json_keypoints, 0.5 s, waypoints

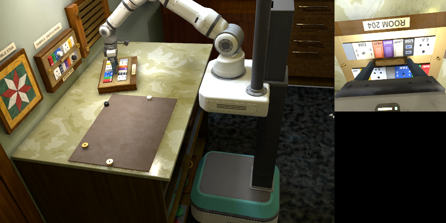R 696 -91 69, 1 0 -100, -33 94 0, 92. Base. Camera -88 1347 940, 27 -75 -60, -96 -26 -9
{"arm": {"points": [695.0, -91.0, 189.3, 714.5, -143.9, 69.5, 677.4, -37.9, 69.2]}, "base": [0.0, 0.0, 0.000]}

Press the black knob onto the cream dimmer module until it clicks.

{"arm": {"points": [680.8, -19.0, 208.2, 697.1, -51.6, 88.3, 666.7, 14.0, 88.1]}, "base": [0.1, 0.0, 0.000]}
